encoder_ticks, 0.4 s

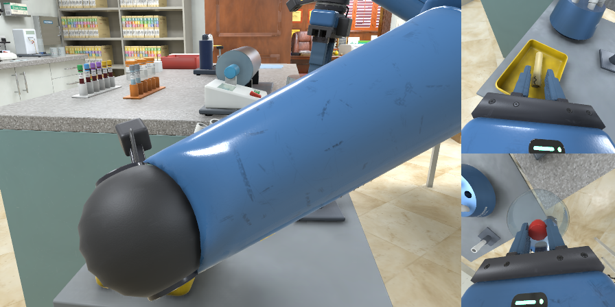R joints -5 7 114 0 -114 -167, 477 -179 191, 12 0 -99, -13 -99 -2, 35. L joints 34 26 39 60 -79 67, 565 318 43, 45 -72 -53, -85 -53 -1, 31. Torso joints 816. Base. Camera 345 634 271, 37 -88 -31, -92 -38 0
1986,2125,3341,2043,756,143,35,2439,2345,2488,2731,1155,2808,31,816,0,0,2048

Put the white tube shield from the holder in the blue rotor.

1986,2125,3341,2043,755,143,0,2402,2213,2831,2637,1097,2949,44,817,0,0,2048
